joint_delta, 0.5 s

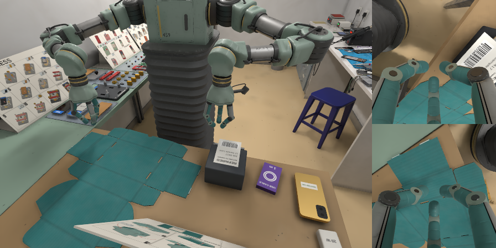R joints 73 46 -80 107 107 -107 -25, 496 -233 107, 10 0 -100, -49 87 -5, 20, tips 0 -18 146, 16 9 147, -16 9 147. L joints 73 56 -83 126 109 -108 -13, 404 253 114, 7 0 -100, 45 89 3, 20, tips 0 18 147, 16 -9 147, -15 -9 147. Torso joints 414. Base. Camera 984 330 555, -75 -26 -61, -29 95 -4

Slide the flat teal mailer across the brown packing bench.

R397464578325238687286500t500500499i500499500m500499500 L465346526286345563494499t500500500i500500500m500500500 B500500500
